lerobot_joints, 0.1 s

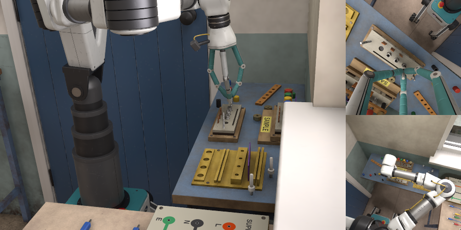R joints 104 42 -100 132 86 -81 -8, 491 -79 83, 11 4 -99, -14 99 2, 3, tips 0 -7 200, 7 4 200, -7 5 200. Torso joints 280. Base. Camera 668 -1287 569, -25 88 -41, 97 25 -7
{"j1.pos": 104.1, "j2.pos": 42.4, "j3.pos": -99.6, "j4.pos": 132.0, "j5.pos": 85.9, "j6.pos": -80.9, "j7.pos": -8.0, "grip.pos": 1, "thumb_x.pos": 0.0, "thumb_y.pos": -6.6, "thumb_z.pos": 199.6, "index_x.pos": 6.6, "index_y.pos": 4.4, "index_z.pos": 199.9, "middle_x.pos": -7.3, "middle_y.pos": 4.7, "middle_z.pos": 200.1, "t1.pos": 280.1, "forward.pos": 0.0, "left.pos": 0.0, "turn_left.pos": 0.0}

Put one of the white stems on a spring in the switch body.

{"j1.pos": 103.9, "j2.pos": 42.4, "j3.pos": -99.7, "j4.pos": 132.0, "j5.pos": 85.7, "j6.pos": -80.8, "j7.pos": -7.9, "grip.pos": 0, "thumb_x.pos": 0.0, "thumb_y.pos": 3.2, "thumb_z.pos": 196.0, "index_x.pos": -3.6, "index_y.pos": -1.9, "index_z.pos": 195.8, "middle_x.pos": 3.2, "middle_y.pos": -3.3, "middle_z.pos": 195.5, "t1.pos": 280.2, "forward.pos": 0.1, "left.pos": 0.0, "turn_left.pos": 0.0}
